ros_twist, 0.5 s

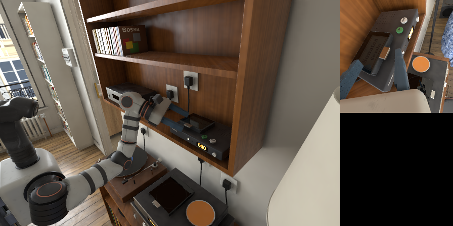R 506 -288 565, 49 -74 -46, -85 -51 -10, 85. Camera 130 -689 892, 57 69 -44, 75 -66 -7

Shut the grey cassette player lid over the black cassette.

twist: {linear: {x: -0.030, y: 0.065, z: 0.083}, angular: {x: 0.00, y: -0.01, z: 0.01}}
gripper: {position: 0.096}
